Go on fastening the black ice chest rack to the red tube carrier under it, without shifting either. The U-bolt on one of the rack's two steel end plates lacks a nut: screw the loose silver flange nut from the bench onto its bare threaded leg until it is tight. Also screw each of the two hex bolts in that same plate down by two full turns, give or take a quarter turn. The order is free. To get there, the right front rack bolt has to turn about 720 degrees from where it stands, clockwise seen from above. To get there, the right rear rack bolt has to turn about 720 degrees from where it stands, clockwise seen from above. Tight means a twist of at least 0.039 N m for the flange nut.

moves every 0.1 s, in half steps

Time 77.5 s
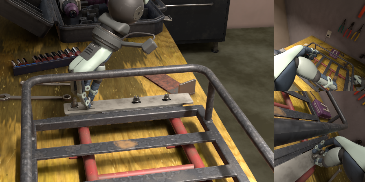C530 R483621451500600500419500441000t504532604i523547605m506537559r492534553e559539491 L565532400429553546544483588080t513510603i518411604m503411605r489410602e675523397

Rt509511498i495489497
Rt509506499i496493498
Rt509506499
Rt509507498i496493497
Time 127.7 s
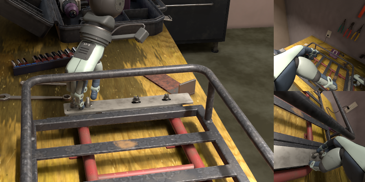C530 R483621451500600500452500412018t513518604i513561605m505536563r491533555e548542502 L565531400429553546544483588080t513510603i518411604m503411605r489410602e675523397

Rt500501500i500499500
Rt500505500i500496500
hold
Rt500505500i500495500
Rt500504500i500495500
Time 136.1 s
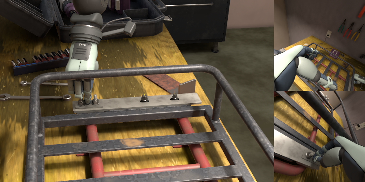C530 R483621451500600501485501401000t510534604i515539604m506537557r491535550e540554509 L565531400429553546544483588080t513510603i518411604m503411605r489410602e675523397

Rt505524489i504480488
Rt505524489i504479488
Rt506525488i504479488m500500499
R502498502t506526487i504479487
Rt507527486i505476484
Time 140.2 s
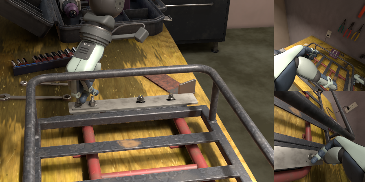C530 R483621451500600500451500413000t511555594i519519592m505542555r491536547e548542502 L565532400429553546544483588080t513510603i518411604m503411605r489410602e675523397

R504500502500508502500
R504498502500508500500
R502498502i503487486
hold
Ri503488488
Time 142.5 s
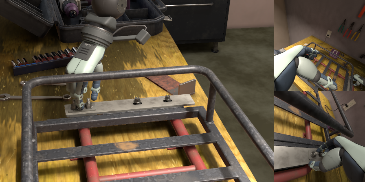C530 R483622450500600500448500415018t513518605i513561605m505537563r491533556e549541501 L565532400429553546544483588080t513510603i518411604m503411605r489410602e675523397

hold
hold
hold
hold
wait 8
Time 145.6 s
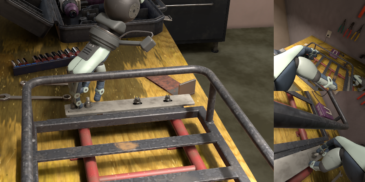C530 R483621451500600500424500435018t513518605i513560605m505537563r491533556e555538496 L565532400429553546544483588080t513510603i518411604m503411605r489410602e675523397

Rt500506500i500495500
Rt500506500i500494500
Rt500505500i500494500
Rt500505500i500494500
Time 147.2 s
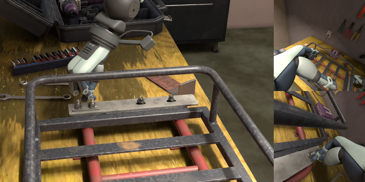C530 R483621451500600500424500435000t508543601i516531600m505537561r491533554e555538497 L565531400429553546544483588080t513510603i518411604m503411605r489410602e675523397

Rt505494504
Rt506504498i501498499m500500499r500500499
Rt504499501i499505502m500500498
Rt505497502i499506503
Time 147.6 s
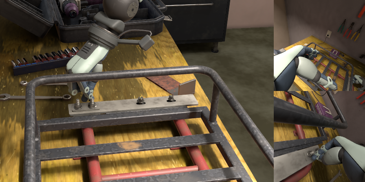C530 R482621452500600500424500435000t508543601i517531601m505537561r491533555e555538497 L565531400429553546544483588080t513510603i518411604m503411605r489410602e675523397

Rt505487503i498515505m501500500
Rt505479502i497525505m500500501r500500501
Rt505478502i497528504
Ri496529505m500500501
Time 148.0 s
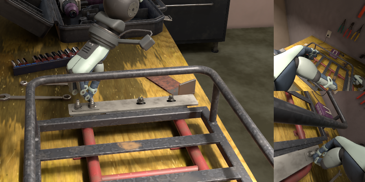C530 R483621452500600500424500435000t507533603i516536601m505537562r491533555e555538497 L565531400429553546544483588080t513510603i518411604m503411605r489410602e675523397

Ri497519502
Ri498514501
Ri498512501
R496498504i498512501
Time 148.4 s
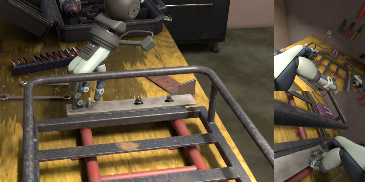C530 R483622451500600500424500434016t512519604i513558605m505537562r491533555e555538497 L565531400429553546544483588080t513510603i518411604m503411605r489410602e675523397

hold
hold
Ri499508500
hold
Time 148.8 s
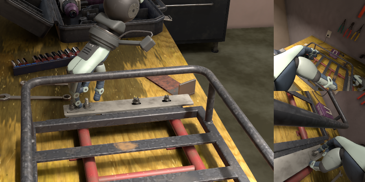C530 R483622451500600500424500434018t512518604i512561605m505537562r491533555e555538497 L565531400429553546544483588080t513510603i518411604m503411605r489410602e675523397

hold
hold
Ri499505501
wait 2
Ri499504500
Ri500503500
hold
Ri500502500
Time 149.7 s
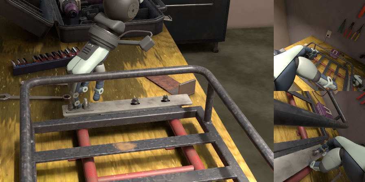C530 R483621451500600500424500435019t512518604i513563605m505537562r491533555e555538497 L565531400429553546544483588080t513510603i518411604m503411605r489410602e675523397

hold
Ri499501501
hold
Ri499500500
hold
Ri500500499
hold
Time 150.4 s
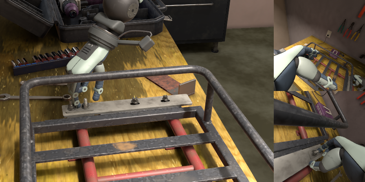C530 R482621451500600500424500435018t512518604i512562605m505537562r491533555e555538497 L565532400429553546544483588080t513510603i518411604m503411605r489410602e675523397

R502498502500496500500i501500500
R502498502500490500500i500499500
R502500504500486500500i500499500
R502500504500486500500i500499500
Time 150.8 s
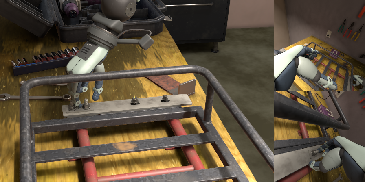C530 R483621451500600501430500429018t512518604i512561605m505537562r491533555e553538498 L565531400429553546544483588080t513510603i518411604m503411605r489410602e675523397

R502498502500486500500
R502498502500484500500
R502498502500484500500
R502498502498484500500
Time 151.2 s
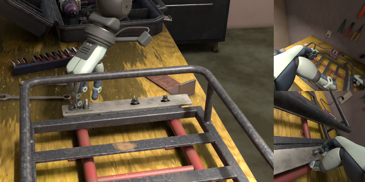C530 R483621451500600501438501421018t512518604i513561605m505537562r491533555e551540499 L565531400429553546544483588080t513510603i518411604m503411605r489410602e675523397

R502498502498484500500
R502500502500486500500
R502500502500486500500
R502498502500486500500
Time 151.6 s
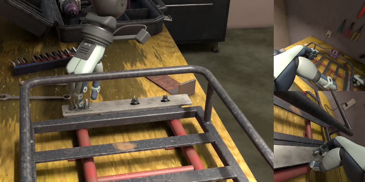C530 R483621451500600501448500415018t512518604i513561605m505537562r491533555e549541501 L565531400429553546544483588080t513510603i518411604m503411605r489410602e675523397

R502498502500488500500
hold
hold
hold
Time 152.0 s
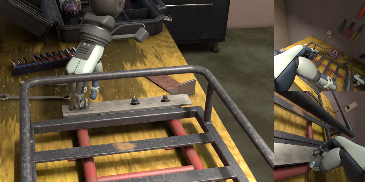C530 R483621451500600501451501413018t512518604i513561605m505537562r491533555e548542502 L565531400429553546544483588080t513510603i518411604m503411605r489410602e675523397

hold
R500498502498492500500t500501500i500499500
R500498500496482500500t500505500i500495500
R502498498496476500500
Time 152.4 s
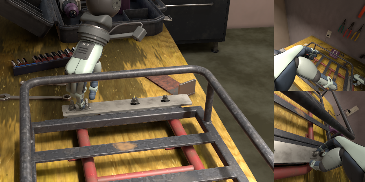C530 R482621451500600499459499409014t512521605i513558605m505537562r491533555e546544504 L565531400429553546544483588080t513510603i518411604m503411605r489410602e675523397

R502498498496474500500t500502500i500497500
R502498498494474500500t501509497i501491497m500500499r500500499
R502498498494476502500t502518494i503482494m500500497r500500497
R502498496494476502500t503524490i504476490
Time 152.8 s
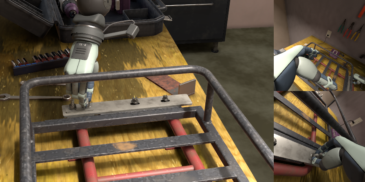C530 R482621449500600495478495403000t513531602i514550603m506537560r491534553e541550508 L565532400429553546544483588080t513510603i518411604m503411605r489410602e675523397

R504498498496474500500t502520492i504479491m500500497
R506502500496476500500t502513495i502486494m500500497r500500498
R504502500496482500500t501509497i501490496r500500498
R504502502498490500500t500503499i501495498m500500497r500500498
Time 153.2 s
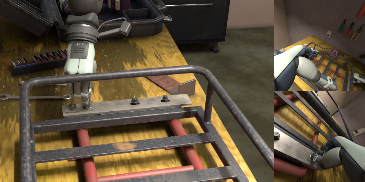C530 R482621449501600492493493401000t514534601i514548603m506537557r491534551e537560512 L565531401429553546544483588080t513510603i518411604m503411605r489410602e675523397

Rt499499500i500498499r500500498
Rt499496501i500501500m500500498r500501498
Rt499495502i499503501m500500498
Rt500498501i500500501
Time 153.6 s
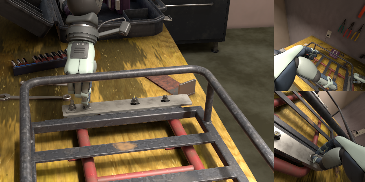C530 R482621449501600492494493400000t513531602i513549604m506537554r491534549e536561513 L565531400429553546544483588080t513510603i518411604m503411605r489410602e675523397

Rt500501500i500499500m500500501
R504502502r500499501
Rt500500499i500500499
Ri500501500
Rt500498500i500501500
Rt500497500i500503500
Rt501497501
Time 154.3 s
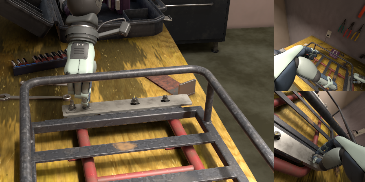C530 R482621449501600493494493400000t513531601i514550603m506537556r491533550e536562513 L565531400429553546544483588080t513510603i518411604m503411605r489410602e675523397

Rt501497501i500503500
Rt501497501i500501500
Ri500499500
Ri500498500
hold
Rt500501500
hold
Ri500499500
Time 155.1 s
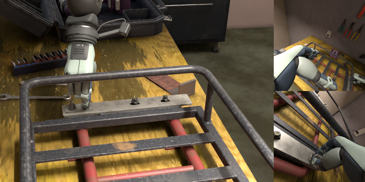C530 R482621449501600493494493400003t514528602i514551603m506537556r491533550e536562513 L565531400429553546544483588080t513510603i518411604m503411605r489410602e675523397

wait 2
Rt499501499
Rt499502499i500498499
R506498502
hold
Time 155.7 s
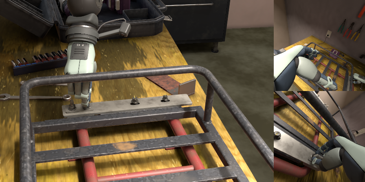C530 R482621448501600493494493400002t513529602i514551603m506537556r491533550e536561512 L565531400429553546544483588080t513510603i518411604m503411605r489410602e675523397

R506498502
Rt501501500
hold
hold
Rt500494501i500505501m500500502r500500501
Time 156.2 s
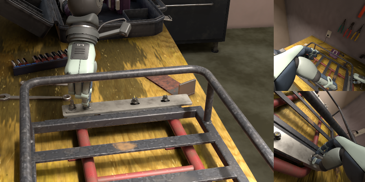C530 R483621448501600493494493400002t513529602i514550603m506537556r491533550e537561512 L565531400429553546544483588080t513510603i518411604m503411605r489410602e675523397

Rt500489502i500510502r500500503
Rt500488502i500511502r500500504
Ri499507501m500500505r500500504
Rt499496501
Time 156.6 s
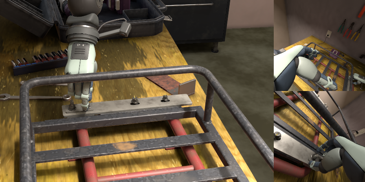C530 R483621448501600493494493400019t513517604i513561605m506537560r491533554e537561512 L565531400429553546544483588080t513510603i518411604m503411605r489410602e675523397

hold
Ri500501500r500500501
hold
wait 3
R504498500504504500500t500504500i500498500
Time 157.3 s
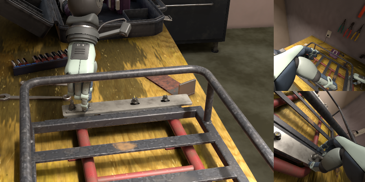C530 R482621449501600493493493400021t512516605i513562605m506537562r491533555e537561512 L565531400429553546544483588080t513510603i518411604m503411605r489410602e675523397

R504498498508506499500t500506500i500496500
R504500498
Rt500505500i500496500
Rt500505500i500496500
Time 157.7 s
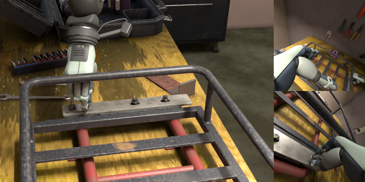C530 R483621448502600496491496400012t513523605i513558605m506537562r491533555e537561511 L565532400429553546544483588080t513510603i518411604m503411605r489410602e675523397

R504500504i500496500
Rt500504500i500496500
R504500502t500505500i500496500
Rt500505500i500496500
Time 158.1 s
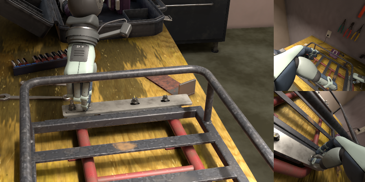C530 R482622448502600496491496400006t513527605i513553605m506537562r491533555e537561511 L565531400429553546544483588080t513510603i518411604m503411605r489410602e675523397

Rt500500499i500496500
Rt500499499i500496500
Rt500502499
Rt501513497i501491497m499500499r500501499
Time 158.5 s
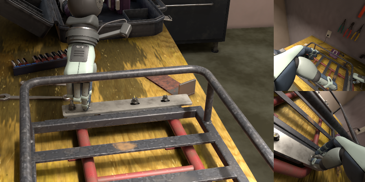C530 R482622448502600496491496400005t512526604i513550606m506537562r491533555e537561511 L565531400429553546544483588080t513510603i518411604m503411605r489410602e675523397

Rt502524492i503483492m500500497r500500498
Rt504530486i505476487r500500497
Rt504528487m500500497
Rm500500497r500500498
Rr500500498
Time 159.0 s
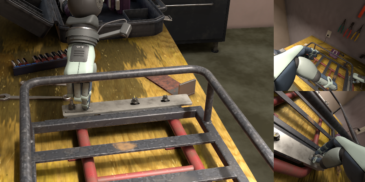C530 R482622448502600496491496400001t512530604i513549605m505537557r491534552e537561511 L565531400429553546544483588080t513510603i518411604m503411605r489410602e675523397

Rm500500497r500500498
R506498504
R506498506m500500498r500501498
R507500509m500500498r500501498
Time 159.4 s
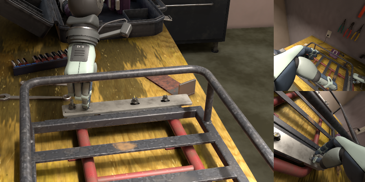C530 R483622449502600496491496400001t511530604i513549605m506537555r491534549e537560511 L565532400429553546544483588080t513510603i518411604m503411605r489410602e675523397

R507498509
R507498511
R505498510t507527487m500501499r500501499
R505498508
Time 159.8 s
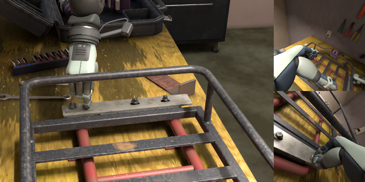C530 R483622449502600496491496400000t510531604i513550605m506538553r491535548e537558511 L565532400429553546544483588080t513510603i518411604m503411605r489410602e675523397

R507498509
L504498504
Rt507525488r500501499
hold
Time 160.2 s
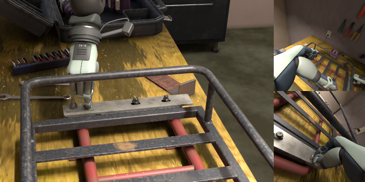C530 R483622450502600496491496400000t511531604i513551605m506538553r491536548e538557511 L565532400429553546544483588080t513510603i518411604m503411605r489410602e675523397

R504498506
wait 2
R501498508
R501498510
R501498512
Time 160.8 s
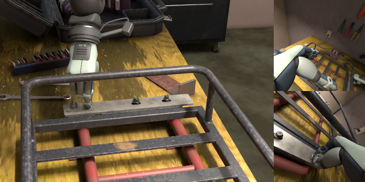C530 R483622450502600496491496400000t511532604i513551605m506538553r491536547e538557511 L565532400429553546544483588080t513510603i518411604m503411605r489410602e675523397

R501498514
R501498514t507524488i505474487
R501498516
hold
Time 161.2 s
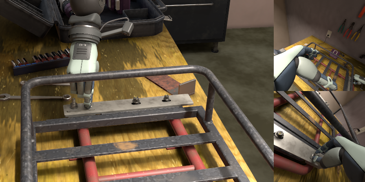C530 R483622450502600496492496400000t512533603i513552605m506538553r491536547e538557512 L565532400429553546544483588080t513510603i518411604m503411605r489410602e675523397

Rt506522489
hold
R499500510
hold
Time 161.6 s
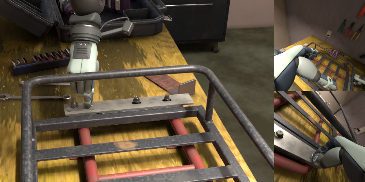C530 R483622451502600496492496400000t513533603i513552605m506538553r491536547e538557512 L565532400429553546544483588080t513510603i518411604m503411605r489410602e675523397

hold
R501500508500508500500
R502498506500514500500
R504498504502520500500
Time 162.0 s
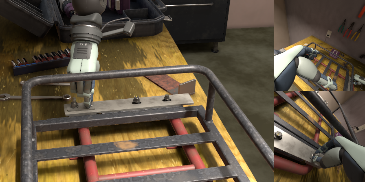C530 R483622451501600495487496401000t513532604i513552605m506538553r491536547e539554511 L565532400429553546544483588080t513510603i518411604m503411605r489410602e675523397

R504498502502522500500
R502498500500526500500
R502498500500528500500 L502498504
R502498502502528500500
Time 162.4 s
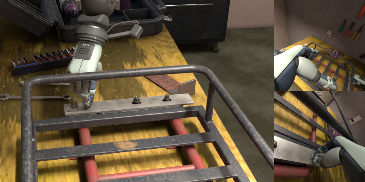C530 R484622450501600495472496404000t511532603i513552605m506538553r491536547e543547506 L565532400429553546544483588080t513510603i518411604m503411605r489410602e675523397

R502498506502528500500
R502498506500518500500
hold
Rt510523490i505473487
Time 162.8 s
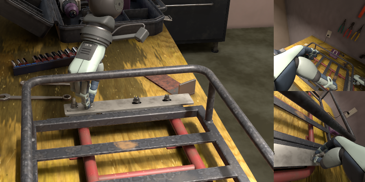C530 R484622450500600496458496409000t510532603i514552605m506538553r491536547e546543504 L565532400429553546544483588080t513510603i518411604m503411605r489410602e675523397

hold
Rt508518493i503479491
Rt503507498i501493498 L502498504
Rt500501499i499501500
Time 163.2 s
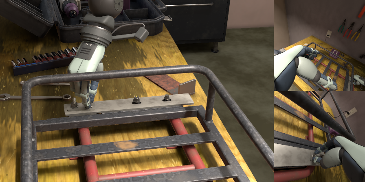C530 R484622450500600496458496410001t510531604i515551605m506538553r491536547e546543504 L565532400429553546544483588080t513510603i518411604m503411605r489410602e675523397

Rt500500499i498501500
Rt500500499i499501500
Rt501500500
Rt501498500i500502499
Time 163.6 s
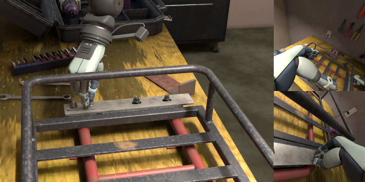C530 R484622451500600496457496410004t509530603i514554606m506538553r491536547e546543504 L565531400429553546544483588080t513510603i518411604m503411605r489410602e675523397

Rt502491500i500506499m500499503r500499502
Rt503490501i499507500m500500505r500498505
Rt502493501i499505500m500500505r500498505
Rt502498501i500500501m500500505r500499505
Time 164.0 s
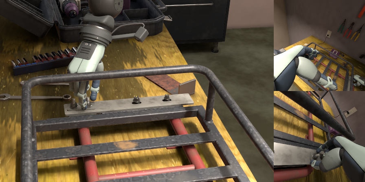C530 R484622451500600496457496410014t511522604i513560605m506538557r491535550e546543504 L565532400429553546544483588080t513510603i518411604m503411605r489410602e675523397

Ri500497500m500499504r500499504
Rm500499503
hold
Rm500500501r500500501
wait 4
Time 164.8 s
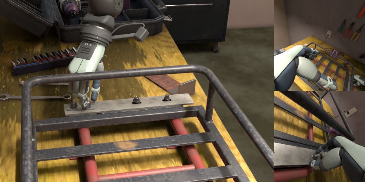C530 R484622451500600496457496410013t512521605i513558605m506537562r492534555e546543504 L565531400429553546544483588080t513510603i518411604m503411605r489410602e675523397

R500498500
hold
hold
hold
R502494504496512498500
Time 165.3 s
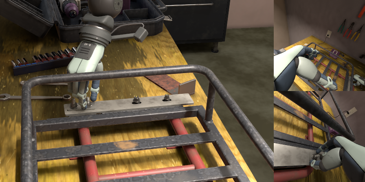C530 R483622450500600496457496410013t512521605i513558605m506537562r492534555e546543504 L565532400429553546544483588080t513510603i518411604m503411605r489410602e675523397

R502488506492526493500
R501482508491532491500
R503478510489534491500
R505476512489534491500
